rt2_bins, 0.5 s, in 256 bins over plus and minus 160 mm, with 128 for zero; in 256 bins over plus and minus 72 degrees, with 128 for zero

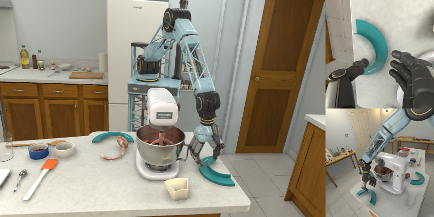R 694 402 86, -5 11 -99, 35 -93 -12, 60, tips 0 -43 176, 30 40 178, 0 41 178, -30 40 178. Camera 1677 272 675, -93 -9 -35, -12 99 6

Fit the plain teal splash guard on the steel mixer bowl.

0 129 128 99 128 128 128 160 128 127 127 128 127 128 128 127 128 128 127 128
